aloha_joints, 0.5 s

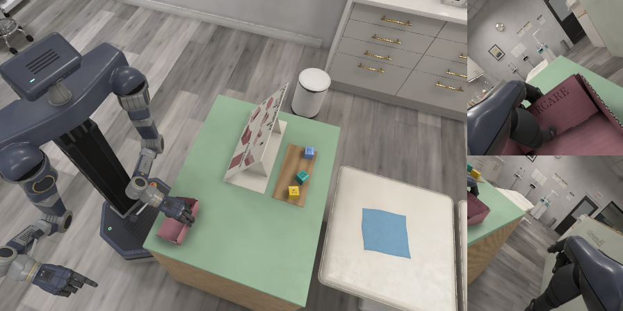R joints 94 18 -34 120 73 -99 -45, 363 -355 148, 39 16 -91, 84 35 42, 72, tips 15 -12 123, 15 106 124, 6 43 74, -10 40 66, -22 39 59. L joints -39 8 -13 102 -55 -80 61, 460 19 42, 42 13 -90, -87 -23 -44, 29, tips 15 -26 124, 23 -70 126, 6 -69 125, -10 -42 68, -21 -39 58. Torso joints 576. Base. Camera 835 -185 1209, -30 42 -86, 79 61 2
[-0.675, 0.142, -0.219, 1.778, -0.958, -1.400, 1.067, 0.30, 0.015, -0.026, 0.124, 0.023, -0.070, 0.126, 0.006, -0.069, 0.125, -0.010, -0.042, 0.068, -0.021, -0.039, 0.058, 1.633, 0.312, -0.588, 2.089, 1.271, -1.726, -0.779, 0.75, 0.015, -0.012, 0.123, 0.015, 0.106, 0.124, 0.006, 0.043, 0.074, -0.010, 0.040, 0.066, -0.022, 0.039, 0.059, 0.576, 0.000, 0.000, 0.000]

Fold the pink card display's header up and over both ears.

[-0.668, 0.134, -0.209, 1.786, -0.887, -1.407, 1.053, 0.39, 0.015, -0.021, 0.124, 0.023, -0.073, 0.126, 0.006, -0.073, 0.125, -0.010, -0.041, 0.067, -0.021, -0.039, 0.059, 1.630, 0.315, -0.589, 2.088, 1.269, -1.724, -0.776, 0.75, 0.016, -0.012, 0.123, 0.015, 0.107, 0.124, 0.006, 0.043, 0.074, -0.010, 0.040, 0.066, -0.021, 0.039, 0.059, 0.576, 0.000, 0.000, 0.000]
